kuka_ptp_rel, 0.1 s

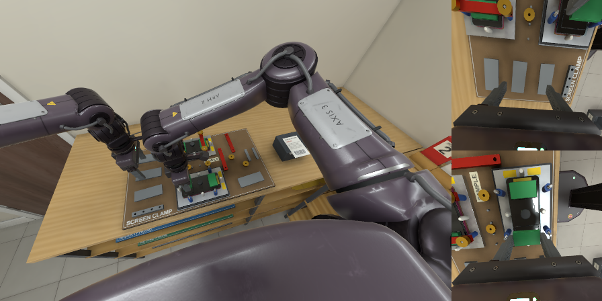R joints 101 1 -109 95 -70 10 93, 400 59 97, -1 -1 -100, -100 0 1, 55. L joints 110 40 -122 100 -69 12 58, 496 212 119, 0 -1 -100, -100 0 0, 83. Torso joints 774. Base. Camera 126 -17 625, 57 -16 -81, -27 -96 0

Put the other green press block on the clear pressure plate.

R: PTP_REL {A1 -0.78, A2 -0.27, A3 -0.53, A4 -0.33, A5 0.47, A6 -0.71, A7 -0.06}
R: GRIP(45.1)
L: PTP_REL {A1 0.03, A2 0.08, A3 0.00, A4 0.09, A5 0.00, A6 -0.03, A7 0.01}
